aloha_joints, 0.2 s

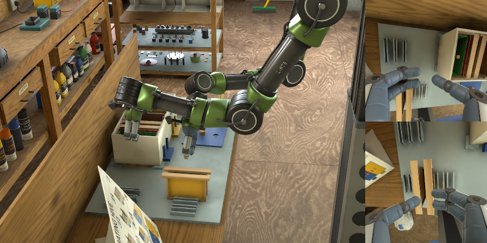R joints -36 6 95 37 -67 119, 452 132 158, 14 16 -98, 1 -99 -16, 19, tips 0 -19 129, 12 18 131, -12 18 131. L joints -3 23 81 49 -92 96, 630 92 208, 13 -16 -98, -3 -99 16, 19, tips 0 19 129, 12 -17 130, -12 -18 130. Torso joints 825. Base. Camera 196 1521 1089, 16 -85 -49, -99 -16 -4
[-0.046, 0.393, 1.411, 0.852, -1.606, 1.668, 0.15, 0.000, 0.019, 0.129, 0.012, -0.017, 0.130, -0.012, -0.018, 0.130, -0.631, 0.105, 1.659, 0.641, -1.169, 2.074, 0.15, 0.000, -0.019, 0.129, 0.012, 0.018, 0.131, -0.012, 0.018, 0.131, 0.825, 0.000, 0.000, 0.000]

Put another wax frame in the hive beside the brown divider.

[-0.046, 0.393, 1.411, 0.852, -1.606, 1.668, 0.15, 0.000, 0.019, 0.129, 0.012, -0.017, 0.130, -0.012, -0.018, 0.130, -0.629, 0.101, 1.614, 0.656, -1.130, 2.040, 0.15, 0.000, -0.019, 0.129, 0.012, 0.017, 0.131, -0.012, 0.017, 0.131, 0.825, 0.000, 0.000, 0.000]
